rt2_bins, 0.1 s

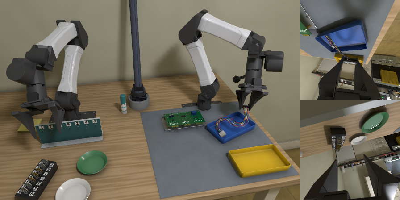R 300 -322 133, 75 14 -65, -11 99 9, 75. L 210 409 96, 52 -17 -84, 21 98 -7, 33. Camera 884 -56 650, -81 10 -58, 13 99 0

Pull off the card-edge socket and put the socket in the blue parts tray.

0 128 128 128 128 128 128 0 128 129 127 129 128 124 175
